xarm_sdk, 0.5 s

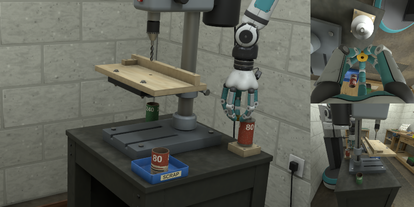R 453 176 138, 0 1 -100, -55 84 0, 24, tips 0 -19 146, 19 -7 145, 12 16 146, -12 17 145, -18 -6 146. Camera -208 1484 575, 58 -77 -28, -79 -61 5
arm.set_servo_cartesian([453.5, 176.0, 138.1, 179.7, 0.5, -146.7])
arm.set_gripper_position(127)
arm.move_thumb(0.0, -19.2, 145.8)
arm.move_index(18.8, -6.5, 145.3)
arm.move_middle(11.8, 15.8, 145.9)
arm.move_ring(-12.1, 16.8, 145.4)
arm.move_little(-18.3, -5.6, 146.0)

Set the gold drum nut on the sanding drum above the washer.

arm.set_servo_cartesian([451.3, 113.9, 160.0, 180.0, -0.2, -131.8])
arm.set_gripper_position(50)
arm.move_thumb(0.0, -9.5, 141.0)
arm.move_index(7.9, -1.6, 139.4)
arm.move_middle(1.8, 4.8, 137.9)
arm.move_ring(-4.6, 7.4, 139.2)
arm.move_little(-4.3, -2.6, 138.0)
